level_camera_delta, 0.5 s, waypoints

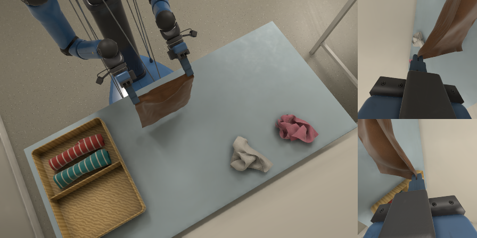R -219 1014 414, 40 57 -72, 28 -82 -50, 2. L -1 1012 533, 40 57 -72, -27 82 50, 2. Base. Camera 1318, -4 95 31, 100 4 0

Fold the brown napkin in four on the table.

R500530495500500500499 L510530500500500500498 B500501500
